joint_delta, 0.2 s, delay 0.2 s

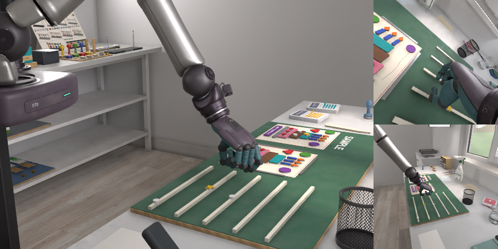R joints -38 57 -24 98 129 0 -90, 580 154 790, -7 2 -100, 98 -16 -7, 10, tips 18 29 106, 17 65 108, 6 43 74, -10 40 66, -22 39 59. Torso joints 693. Camera 871 -883 1216, -36 89 -28, 93 37 -1

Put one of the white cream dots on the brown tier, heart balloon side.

R522556376532567661425501t500500500i500500500m500500500r500500500l501500501 T499
